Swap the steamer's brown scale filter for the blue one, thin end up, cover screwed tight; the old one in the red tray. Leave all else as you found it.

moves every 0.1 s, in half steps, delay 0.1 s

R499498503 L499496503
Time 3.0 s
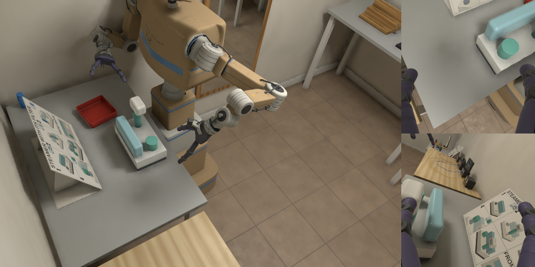C550 R419755541529507404415456471126t500426646i500574647e425781642 L502763456432573502494491599126t500575646i500426647e587724490

B499502501
B498508505
L504498502 B496515510
B494522514
B492529518
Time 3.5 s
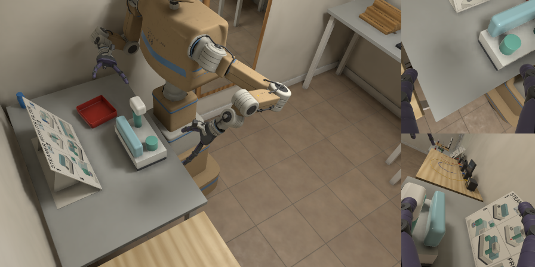C550 R423755537531507405415457469126t500426646i500574647e427781638 L508762454432573501492491599126t500575646i500426647e592724490

L503498501 B489536522
B488541526
B487545529
B485549531
B484552532
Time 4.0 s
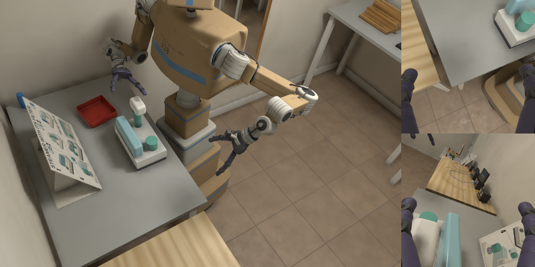C550 R447755518540507408419457461126t500426646i500574647e439781620 L539762443432573494483491598126t500575646i500426647e617724487

B484553533
B484553533
B485550532
B485549531
B487545529
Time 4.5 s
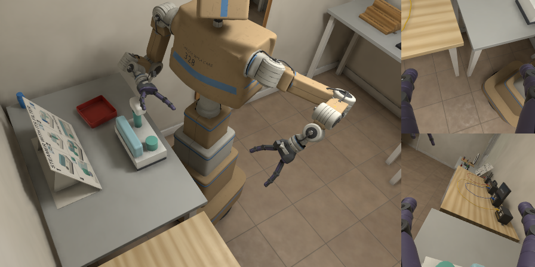C550 R480755496551507414424456452126t500426646i500574647e460781597 L581763433433573486470491595126t500575646i500426647e653724486

B488540525
B489536522
B491530519
B494522514
R498498504 B496515509
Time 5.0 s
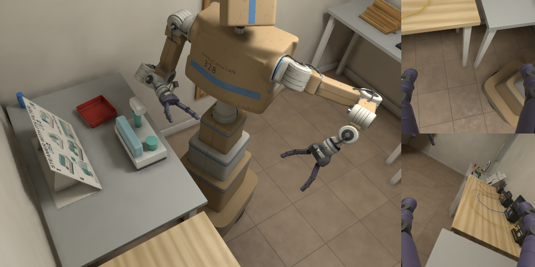C550 R505755483558507419429456445126t500426646i500574647e477781581 L611763430435573480462491592126t500575646i500426647e680724489

B498508505
hold
hold
hold
hold
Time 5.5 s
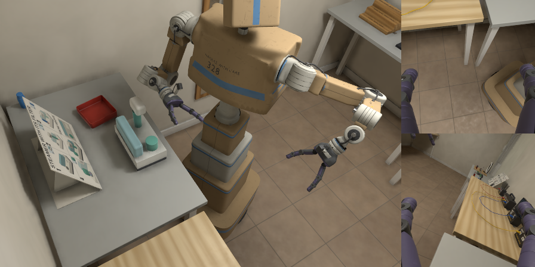C550 R508755482559507419429457444126t500426646i500574647e481781579 L615762430435573480461491592126t500575646i500426647e685724490

hold
hold
hold
R506494501491492508500t500508500i500492500e481494496
R514488500482482517500t500512500i500488500e461488493
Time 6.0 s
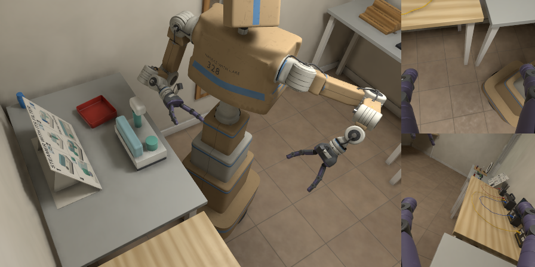C550 R509755482559507420430456444126t500426646i500573647e481781578 L615762430435573480461491592126t500575646i500426647e685724490

R519486499474476522500t500511500i500489500e445480487
R522486500469472529500t500508499i500490499e444478478
R522488504465470531500t500506500i500489500e453478467
R523488506465468531500t500505500i500489500e449470467
R524490508465468531500t500506500i500488500e449466464
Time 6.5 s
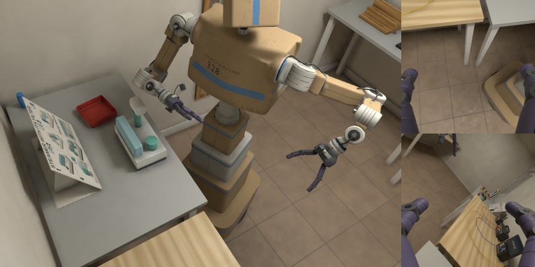C550 R516752482578505438463423448094t500442646i500553647e465774572 L615762429435573480461491592126t500575646i500426647e685724490

R521494510465468531500t500507500i500489500e458466459
R521498513466470532500t500508500i500496500e454462461
R519500514466470532500t500508500i500495500e457458461
R517504515465468531500t500508500e459452460
R515506514465468531500t500497500i500498500e461450461
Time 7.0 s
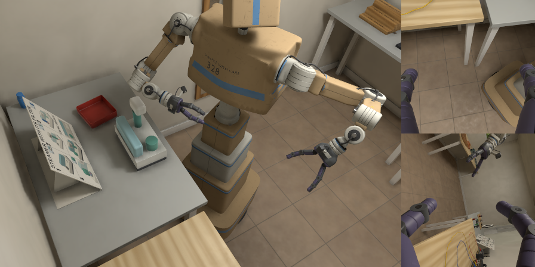C550 R522752485590514460502404471072t500454646i500543647e453764562 L615762430435573480461491592126t500575646i500426647e685724490

R513510515466468532500t500504500i500487499e466450458
R510512518468468531500t500501500i500499500e469446461
R507514517466468532500t500504500e471442461
R504518517469468533500t500503500i500501500e473438463
R500522517469468533500i500503500e479438461
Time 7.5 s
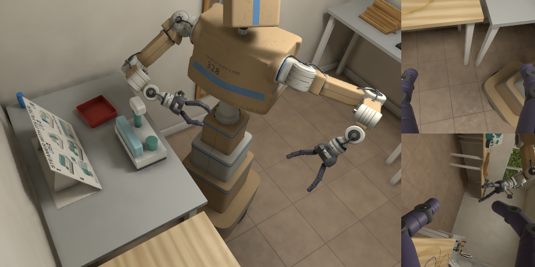C550 R525757489592533481535407507066t500457646i500539647e445749552 L615763430435573480461491592126t500575646i500426647e685724490

R497522517469466533500i500502500e481434462
R493524514472468533500e487436463
R487528513470466535500e489434466
R482530512470466535500e493434468
R478530510473466535500e499432467
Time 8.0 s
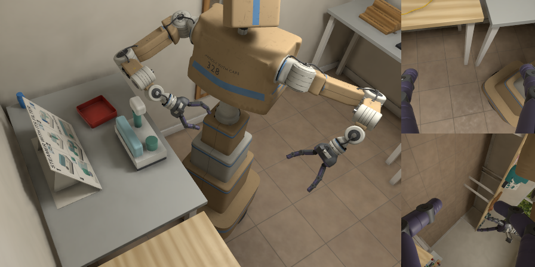C550 R522766492581558496553429546066t500458646i500541647e441731543 L615762429435573480461491592126t500575646i500426647e685724490

R473530511476466536500e504432466
R468530510477466537500e508432468
R460528505477466537500e510434469
R456528503480464538500e517432472
R450528500481464540500e520438469
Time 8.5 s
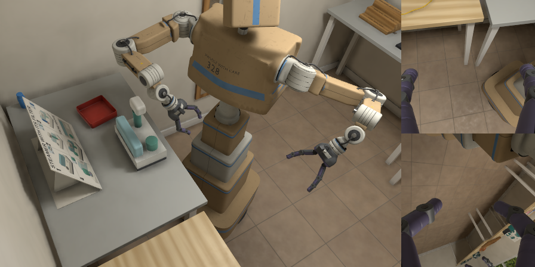C550 R513775494560580504553458574066t500458646i500541647e442717538 L615763430435573480461491592126t500575646i500426647e685724490

R444524499482464541500e521432474
R436520498485466542500e528436476
R430518497488468542500e533438478
R421512493489466544500e533440480
R416504494491468544500e538442481
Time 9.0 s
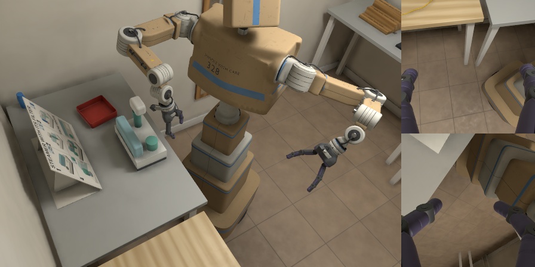C550 R492782492519598505532489594066t500458646i500541647e449697531 L615763430435573480461491592126t500575646i500426647e685724490

R411496493494470548500e542438484
R412490495495474547500
R427484496497480538500
R447484500499486527500e529468493
R471490503500494514500e523474494
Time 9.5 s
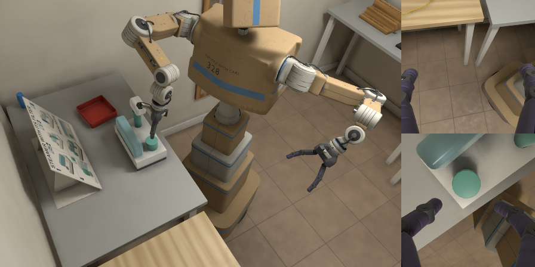C550 R470780490482598503512500599066t500458646i500541647e458685528 L615762430435573480461491592126t500575646i500426647e685724490

R489496502
hold
hold
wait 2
R502496506
hold
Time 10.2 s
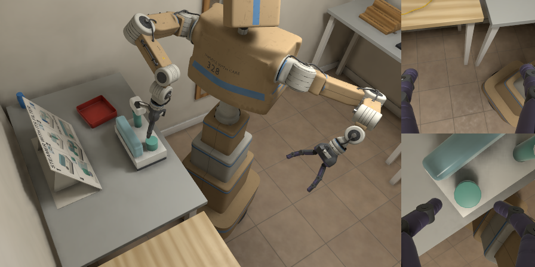C550 R469780490480598503512500599066t500458646i500541647e459683528 L615763430435573480461491592126t500575646i500426647e685724490

R499496506
hold
hold
hold
R498512501499508491500
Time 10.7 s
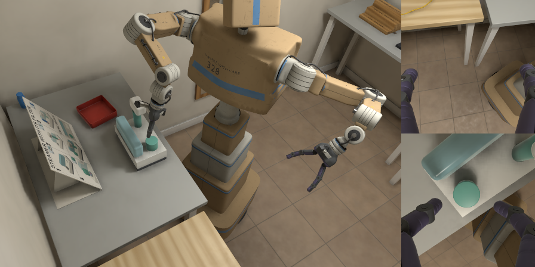C550 R469780491480598503512500599066t500458646i500541647e458683528 L615763430435573480461491592126t500575646i500426647e685724490

R498528501497518481500
R496544501493522476500
R496556501493522476500
R498562501495514482500
R499562503
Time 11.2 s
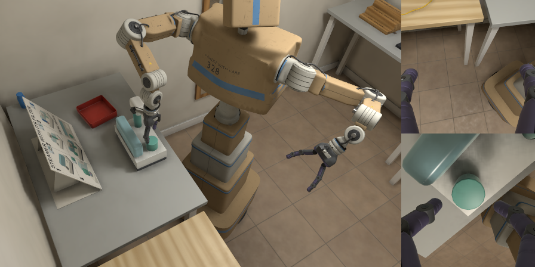C550 R469791490498600501528500596066t500458646i500541647e450692531 L615762430435573480461491592126t500575646i500426647e685724490

R499546503499502498500
R502532503
R501516504
hold
hold
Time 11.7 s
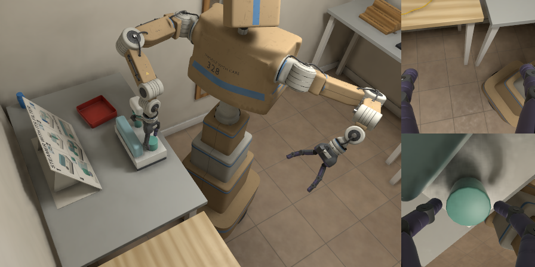C550 R469801490500600500530500595066t500458646i500541647e448700530 L615763430435573480461491592126t500575646i500426647e685724490

hold
Rt500506500i500494500
Rt500502500i500496500
Rt500511498i500483497
Rt500505500i500495500
Rt500505500i500501500
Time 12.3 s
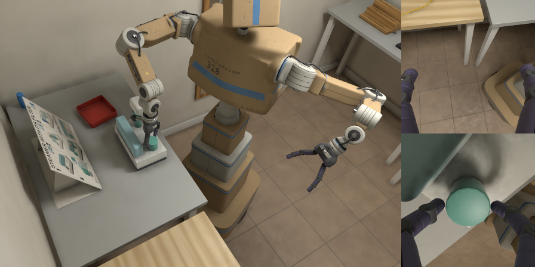C550 R469801490500600500530500595055t500463646i500535646e448700531 L615763430435573480461491592126t500575646i500426647e685724490

Rt500508499i500488498
Rt500518496i500471492
R499498503t500527491i500458484
R499498503500498500500
R498496501500488500500t500528490i500459483
R498496504500474500500t500527491i500460484
R498496504500450500500
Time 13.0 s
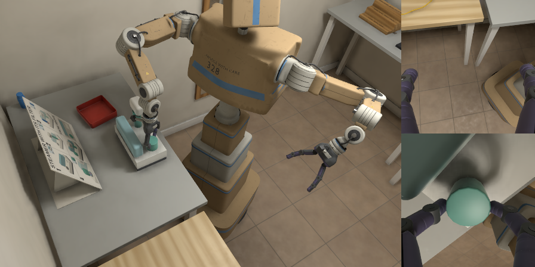C550 R469801490500600500521500598049t500467646i500533646e449700530 L615763430435573480461491592126t500575646i500426647e685724490

R498496504500426500500e509478496
R498496504498404501500
R498496504498390501500e507494496
R498496504500384500500e497502502
R497496502499382498500
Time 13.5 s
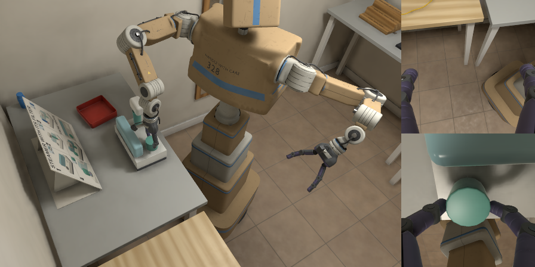C550 R469801490500600500445500584049t500467646i500532646e450697530 L615762429435573480461491592126t500575646i500426647e685724490

R499496503500382500500t500526492i500461485e502498499
R499496503500392500500e499506498
R497496502500430500500
hold
R499496503500496500500
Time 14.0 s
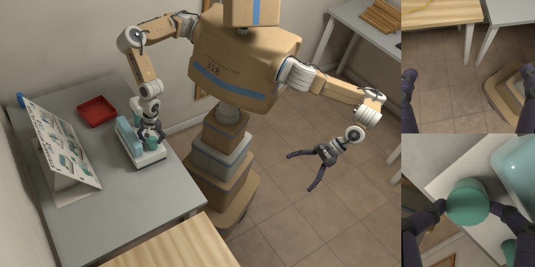C550 R469801490500600500401500513049t500467646i500532646e450697530 L615763430435573480461491592126t500575646i500426647e685724490

Ri500462486
hold
Rt500520495i500471491
Rt500507499i500490498
R498496501499502498500t500499500i500501500
R498496501499504498500t500497500i500503500
R499498503498512501500t500496500i500504500
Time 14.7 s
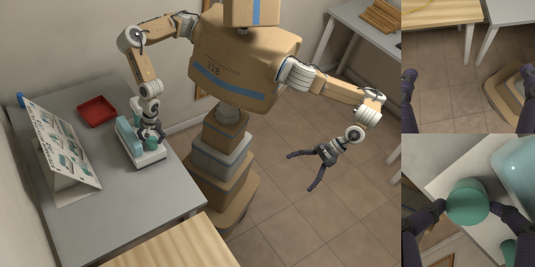C550 R469801490500600500401500513052t500465646i500534646e450697530 L615762430435573480461491592126t500575646i500426647e685724490

R499498503500552500500
R501498502500594500500
R499498503500614500500i500502500
R501498504500614500500
R501498504500616500500
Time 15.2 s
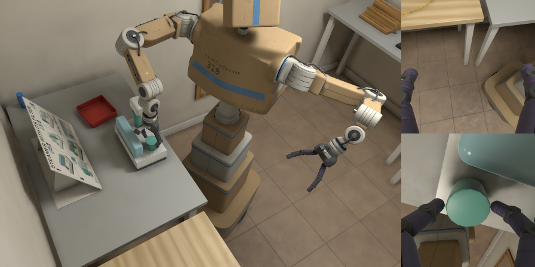C550 R469801490500600500433500574059t500462646i500537646e448701531 L615763429435573480461491592126t500575646i500426647e685724490

R499498503500618500500
R499498503500616500500
R499500503500608500500
R499498503500568500500
hold
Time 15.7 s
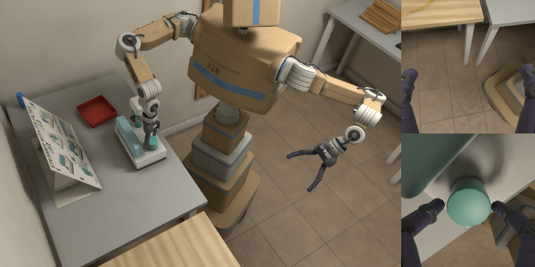C550 R469801490500600500530500595060t500461646i500538646e446707533 L615763430435573480461491592126t500575646i500426647e685724490

hold
R499500503500500500500
Rt500505500i500495500
R501498504
R501496504500498500500t500505500i500495500
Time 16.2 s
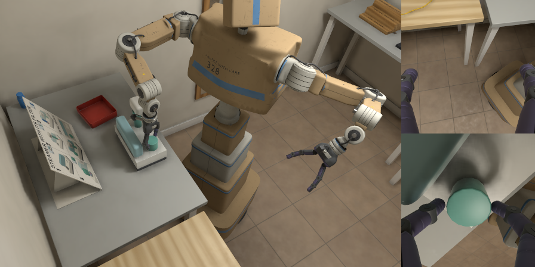C550 R469801490500600500535500594054t500465646i500535646e445708533 L615763430435573480461491592126t500575646i500426647e685724490

Rt500506499i500490499
R499498503500490500500t500516496i500476494
R499498503500448500500t500524493i500466489e506484494
R499496503500406500500t500520494i500472491
R499496503498388501500t500518496i500474493
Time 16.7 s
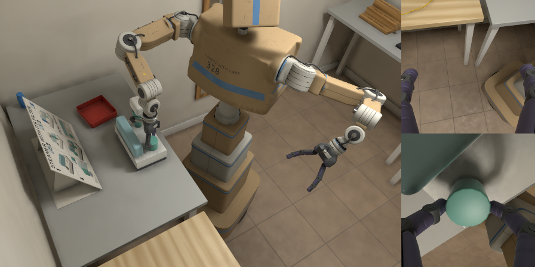C550 R469801490500600500497500600049t500467646i500532646e446705532 L615763430435573480461491592126t500575646i500426647e685724490

R499496503498382501500t500515497i500479495
R499496503500384500500t500513498i500482496
R499496503500382500500t500511498i500484497
R498496504500382500500t500510498i500486497
R498498504500390500500t500509498i500487497e513474494
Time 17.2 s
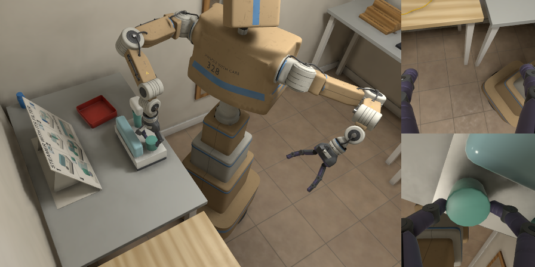C550 R469801490500600500409500542050t500466646i500533647e449700530 L615763430435573480461491592126t500575646i500426647e685724490

R498498504500432500500i500488497
R499498503500476500500i500488498
hold
Rt500511498i500486497
Rt500508499i500489498
R499498503500502500500t500503500i500496500
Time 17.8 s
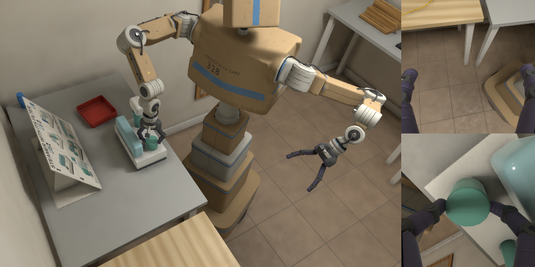C550 R469801490500600500401500512050t500466646i500533646e450697530 L615762430435573480461491592126t500575646i500426647e685724490

Rt500499500i500501500
R499498503499502498500t500497500i500503500
R499498503499512498500t500496500i500504500
R499498503500552500500
R499498503500594500500
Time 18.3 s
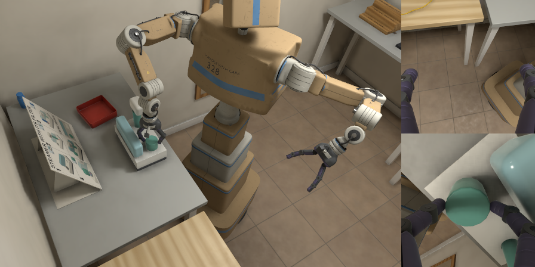C550 R469801490500600500401500516056t500463646i500536647e449698530 L615762430435573480461491592126t500575646i500426647e685724490

R499498503500614500500
R499498503500618500500i500501500
R501498504500616500500
R499498503500618500500
R499498503501618502500
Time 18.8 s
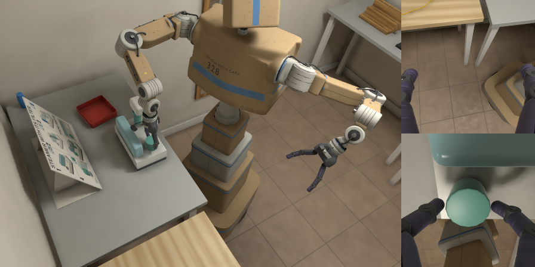C550 R469801490501600500461500592060t500461646i500538647e446704532 L615762430435573480461491592126t500575646i500426647e685724490

R499498503501610502500e501516497
R499498503500566500500
hold
hold
R499498503500500500500
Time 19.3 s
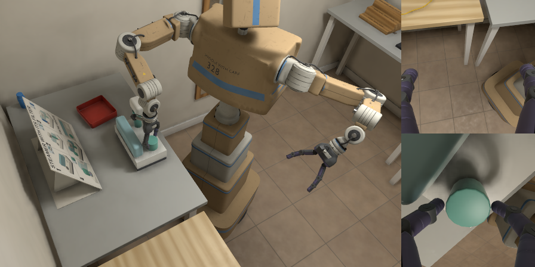C550 R469801490500600500535500594060t500461646i500538647e446707532 L615762430435573480461491592126t500575646i500426647e685724490

hold
Rt500505500i500495500
hold
R501498502t500505500i500495500
R501498502498498501500t500507498i500489498
R499496503500490500500t500516496i500476494
R499496503500448500500t500521494i500468490
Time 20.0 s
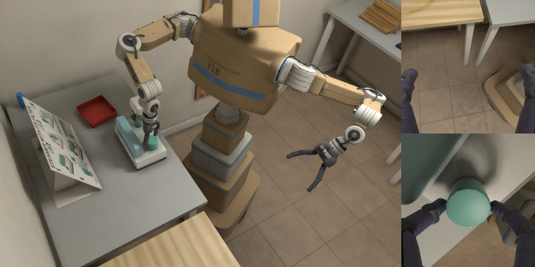C550 R469801490500600500534500594052t500466646i500534647e446707532 L615762430435573480461491592126t500575646i500426647e685724490

R499496503500406500500t500518495i500473492
R499496503499386498500t500516496i500476493
R499496503499382498500t500513497i500480495
R499496503498382501500t500511498i500483496e512474492
R499494503498382501500t500510498i500485497
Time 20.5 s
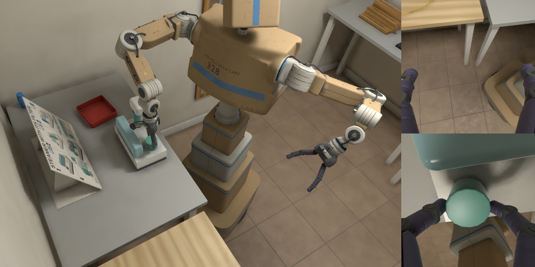C550 R469801490500600500455500589049t500467646i500533647e447704532 L615762430435573480461491592126t500575646i500426647e685724490

R499494503500384500500i500486497
R499496503500392500500t500509498i500487497
R499496503499432498500
hold
hold
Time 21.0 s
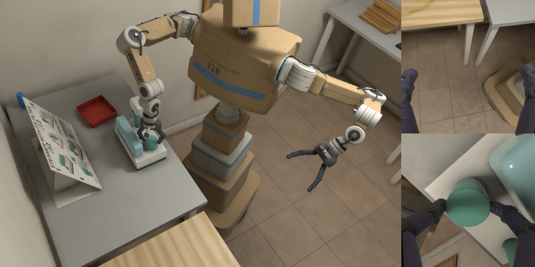C550 R469801490500600500401500514050t500466646i500533647e449698530 L615763429435573480461491592126t500575646i500426647e685724490

R499496503500500500500t500510498i500486497
hold
Rt500508499i500489498
Rt500502500i500496500
R499496503500502500500t500499500i500501500
R499496503500504500500t500497500i500503500
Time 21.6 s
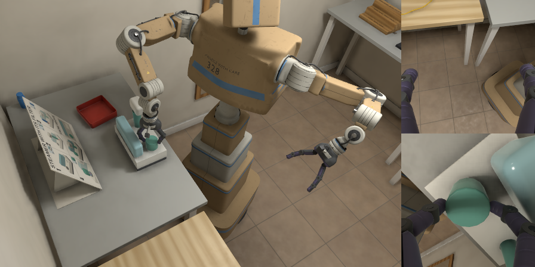C550 R469800490500600500401500513052t500465646i500534647e449698530 L615762430435573480461491592126t500575646i500426647e685724490

R501496504500512500500t500496500i500504500
R501498504500552500500
R499498503500594500500
R499498503500612500500e491520504
R499498503500616500500
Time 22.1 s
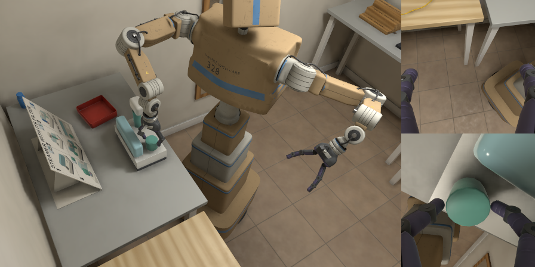C550 R469800490500600500419500559059t500461646i500537647e448700531 L615763430435573480461491592126t500575646i500426647e685724490

R499500503500616500500
R499500503500616500500
R499498503498616501500e497514502
R499498503500610500500
R499498503500566500500
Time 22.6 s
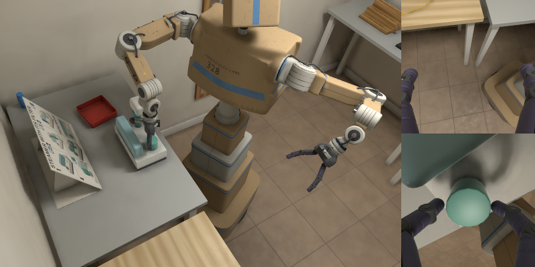C550 R469800490500600500516500599060t500461646i500537647e446706532 L615763430435573480461491592126t500575646i500426647e685724490

hold
hold
hold
Rt500505500i500495500
R501496504
R501496504500498500500t500505500
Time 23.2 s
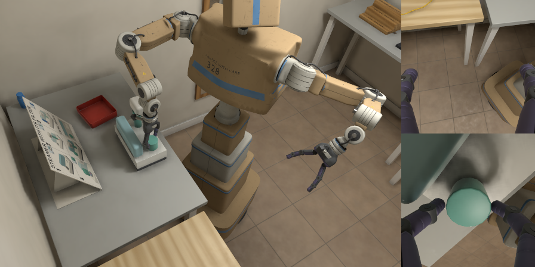C550 R469801490500600500534500594056t500464646i500536647e446707532 L615763430435573480461491592126t500575646i500426647e685724490

R499498503500490500500t500506499i500490498
R499498503500450500500t500515496i500478494
R499496503500406500500t500520494i500470490
R499496503500388500500t500517496i500475493
R499494503500384500500i500477494
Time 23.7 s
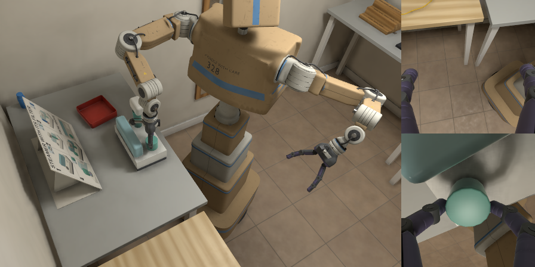C550 R469801490500600500486500599049t500467646i500533646e446705532 L615763429435573480461491592126t500575646i500426647e685724490

R499494503500384500500t500514497i500480495
R499494503499382498500t500512498i500482496
R499494503499382498500t500511498i500483497e513472494
R499494503498390501500t500510498i500485497
R499494503498432501500
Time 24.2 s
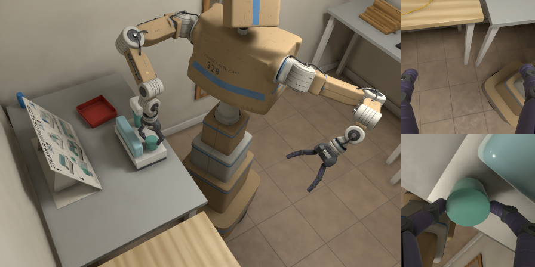C550 R469800490500600500403500523050t500466646i500533647e449698530 L615762430435573480461491592126t500575646i500426647e685724490

Rt500509498i500486497
Ri500487497
R499496503500500500500
hold
Rt500507499i500490498
Rt500502500i500497500
Rt500499500i500501500
R499496503500502500500t500497500i500503500
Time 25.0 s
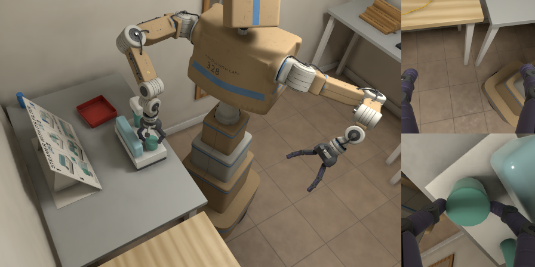C550 R469800490500600500401500513052t500465646i500534647e450697530 L615762430435573480461491592126t500575646i500426647e685724490

R499496503500512500500t500496500i500504500
R501498504500552500500
R501498504500594500500
R498498504500614500500
R498498504500618500500
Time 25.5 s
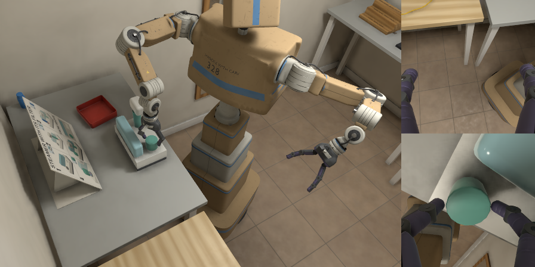C550 R469800490500600500426500567060t500461646i500538647e448701531 L615763430435573480461491592126t500575646i500426647e685724490

R499498503500616500500
R501498502500618500500
R501500502500614500500e496520501
R499498503500608500500
R499498503500568500500
